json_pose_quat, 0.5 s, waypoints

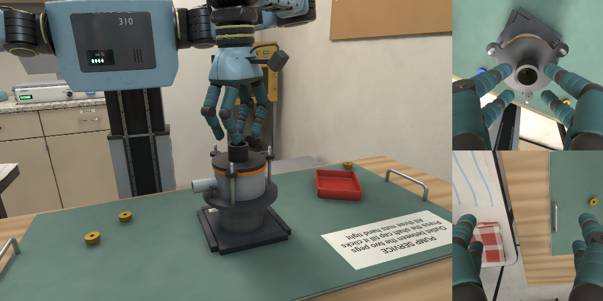R 471 -234 243, 0 0 -100, 0 100 0, 112, tips 19 -66 131, 19 66 131, -19 66 131, -19 -66 131. L 501 242 192, 0 0 -100, 59 -81 0, 34, tips 19 25 131, 19 -25 131, -19 -25 131, -19 25 131. Base. Camera 966 146 322, -93 15 -33, 17 98 -4
{"right": {"position": [0.471, -0.234, 0.243], "rotation": [0.001, 0.000, -1.000, 0.000], "gripper": 0.112, "thumb": [0.019, -0.066, 0.131], "index": [0.019, 0.066, 0.131], "middle": [-0.019, 0.066, 0.131], "ring": [-0.019, -0.066, 0.131]}, "left": {"position": [0.501, 0.242, 0.192], "rotation": [0.000, 0.950, 0.312, 0.000], "gripper": 0.034, "thumb": [0.019, 0.025, 0.131], "index": [0.019, -0.025, 0.131], "middle": [-0.019, -0.025, 0.131], "ring": [-0.019, 0.025, 0.131]}, "base": [0.000, 0.000, 0.000]}

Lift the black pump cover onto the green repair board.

{"right": {"position": [0.470, -0.233, 0.243], "rotation": [0.000, 0.000, -1.000, 0.002]}, "left": {"position": [0.500, 0.242, 0.164], "index": [0.019, -0.024, 0.131]}}
